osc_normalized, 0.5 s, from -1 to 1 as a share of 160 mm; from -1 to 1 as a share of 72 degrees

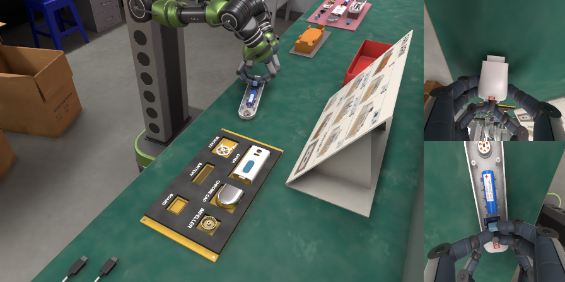R 404 -233 47, -1 9 -100, -99 -13 0, 4, tips 0 -10 127, 12 12 130, -12 11 130. L 400 -187 37, 7 -58 -81, 99 13 0, 40, tips 0 27 143, 12 -29 146, -12 -32 146. Base. Camera 676 -1121 603, -33 68 -66, 90 43 0

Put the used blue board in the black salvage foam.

[0.005, -0.006, 0.042, 0.000, 0.000, 0.000, 1.00, 0.000, -0.016, 0.022, 0.000, 0.019, 0.013, 0.000, 0.012, 0.009, 0.004, -0.009, 0.065, 0.000, 0.000, 0.000, 0.60, 0.000, 0.000, 0.000, 0.000, 0.000, 0.000, 0.000, 0.000, 0.000, 0.000, 0.000, 0.000]
